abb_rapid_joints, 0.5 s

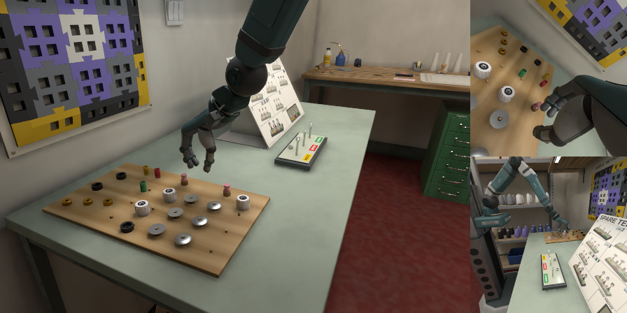R joints 16 41 111 -9 0, 606 -145 74, 0 0 -100, 96 -28 0, 26, tips 15 26 124, 24 68 126, 6 67 125. Torso joints 666. Base. Camera 316 395 375, 32 -85 -42, -93 -36 0
MoveAbsJ [16.4,41.5,110.8,-9.4,0.1], vmax, fine, tool0;
g_MoveTo 26.0;
Set_thumb [15.2,26.4,124.4];
Set_index [23.7,67.7,125.9];
Set_middle [6.3,67.0,125.3];
Set_torso [666.3];
Set_base [0.0,0.0,0.0];

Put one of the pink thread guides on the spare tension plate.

MoveAbsJ [16.3,41.5,109.8,-8.3,0.2], vmax, fine, tool0;
g_MoveTo 26.2;
Set_thumb [15.2,26.1,124.4];
Set_index [23.7,67.9,125.4];
Set_middle [6.1,66.9,125.5];
Set_torso [655.0];
Set_base [0.2,0.0,0.0];
